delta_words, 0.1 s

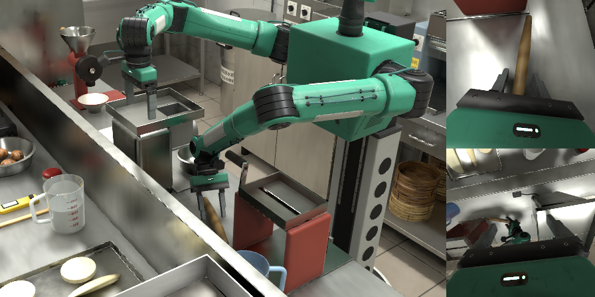R -207 604 1336, 0 100 0, -59 0 81, 110. L -4 949 1327, 15 83 -54, -96 -1 -28, 52. Camera 967, 1 48 88, 100 -3 0

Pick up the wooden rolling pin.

R right 0 L right 0 tipaway 0 close 40
